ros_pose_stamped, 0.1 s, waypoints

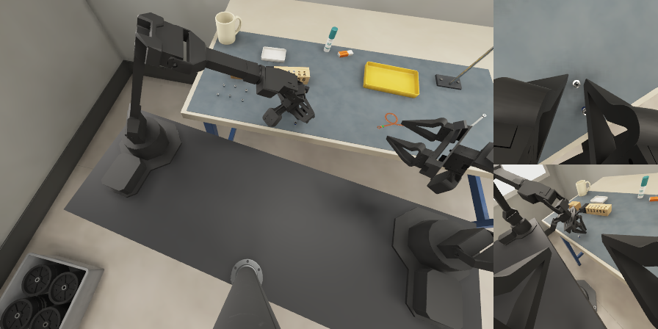R 219 -220 217, 41 83 -38, 88 -46 -6, 66. L 351 11 18, 34 -25 -91, -59 -81 0, 22. Camera -152 21 630, 37 14 -92, 36 -93 0
right_pose: {position: {x: 0.2186, y: -0.2199, z: 0.2173}, orientation: {x: -0.719, y: -0.416, z: -0.464, w: 0.309}}
right_gripper: {position: 0.0660}
left_pose: {position: {x: 0.3514, y: 0.0114, z: 0.0182}, orientation: {x: 0.928, y: -0.303, z: 0.205, w: 0.066}}
left_gripper: {position: 0.0217}

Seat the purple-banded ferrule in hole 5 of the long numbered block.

right_pose: {position: {x: 0.2188, y: -0.2195, z: 0.2184}, orientation: {x: -0.719, y: -0.417, z: -0.463, w: 0.307}}
left_pose: {position: {x: 0.3513, y: 0.0115, z: 0.0176}, orientation: {x: 0.928, y: -0.302, z: 0.205, w: 0.067}}
